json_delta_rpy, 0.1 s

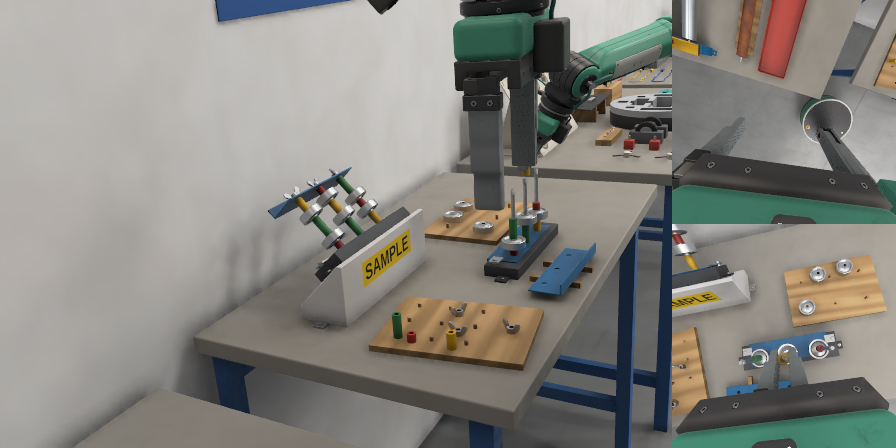R 571 -347 201, 46 -5 -89, -12 -99 0, 14. L 392 579 452, 0 0 -100, 0 -100 0, 110. Base. Camera 264 1134 611, 43 -84 -32, -90 -43 -10

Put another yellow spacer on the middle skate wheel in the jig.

{"right": {"position": {"x": 0.1, "y": 0.3, "z": -3.8}, "grip": 0.00}}
